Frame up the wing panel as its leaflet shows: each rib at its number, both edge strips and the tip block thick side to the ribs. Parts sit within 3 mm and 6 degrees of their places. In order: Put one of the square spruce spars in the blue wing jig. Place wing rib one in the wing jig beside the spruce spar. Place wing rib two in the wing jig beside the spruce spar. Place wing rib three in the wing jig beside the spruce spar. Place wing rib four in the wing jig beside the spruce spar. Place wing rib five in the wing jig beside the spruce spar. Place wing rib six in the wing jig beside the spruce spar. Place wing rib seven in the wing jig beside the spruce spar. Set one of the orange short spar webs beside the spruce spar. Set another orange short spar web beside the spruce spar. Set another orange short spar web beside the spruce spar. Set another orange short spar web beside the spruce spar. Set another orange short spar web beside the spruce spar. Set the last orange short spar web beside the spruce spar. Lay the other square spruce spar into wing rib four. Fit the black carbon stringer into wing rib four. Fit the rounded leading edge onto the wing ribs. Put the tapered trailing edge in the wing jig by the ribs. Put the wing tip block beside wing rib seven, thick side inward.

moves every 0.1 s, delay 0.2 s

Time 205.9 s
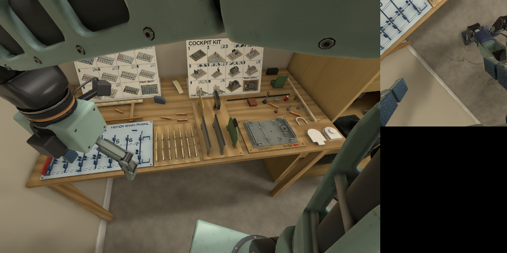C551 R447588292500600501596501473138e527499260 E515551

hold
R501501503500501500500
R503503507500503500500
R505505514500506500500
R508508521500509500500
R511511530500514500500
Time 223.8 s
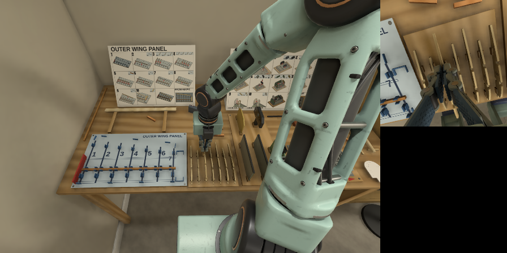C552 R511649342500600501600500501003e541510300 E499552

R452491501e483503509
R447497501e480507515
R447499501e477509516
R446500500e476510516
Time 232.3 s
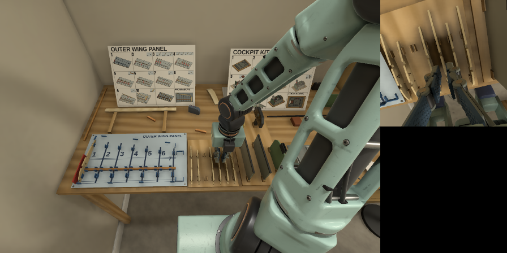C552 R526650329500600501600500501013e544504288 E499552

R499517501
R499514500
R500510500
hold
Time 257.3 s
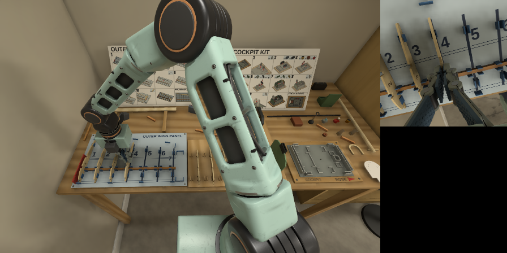C552 R433655332500600501600500501003e498528316 E499552

R500505500
R500505500
hold
hold
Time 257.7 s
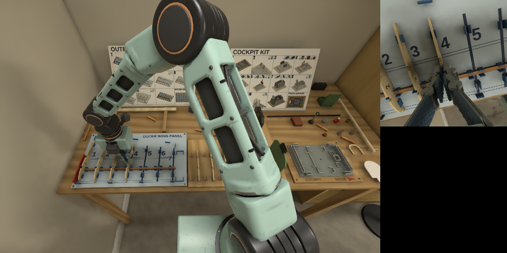C552 R433657332500600501600500501003e497529316 E499552

R500500500
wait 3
R500500500500500500514
R500500500500500500505
hold
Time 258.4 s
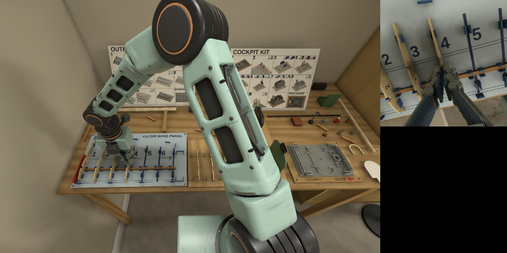C552 R433657332500600501600500501003e497529316 E499552

hold
R500498500
R500494500
R501489500
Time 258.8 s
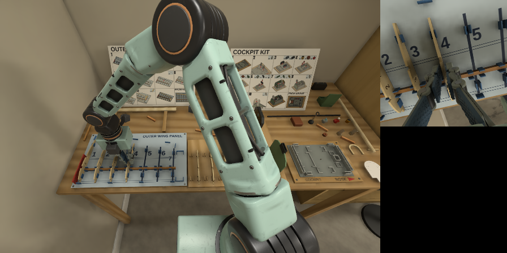C552 R433657332500600501600500501011e497529316 E499552

R504485500
R513485500500500500505
R528489499
R541493499
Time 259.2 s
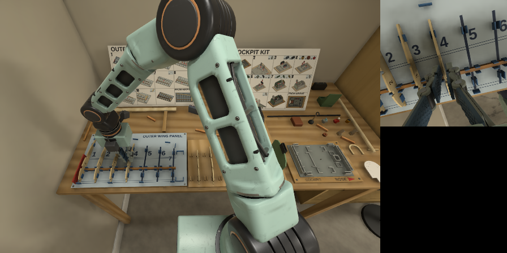C552 R435652332500600501600500501011e499526315 E499552

R549496499500500500497
R553498499e533483490
R556499499e534484490
R556500499e532486488
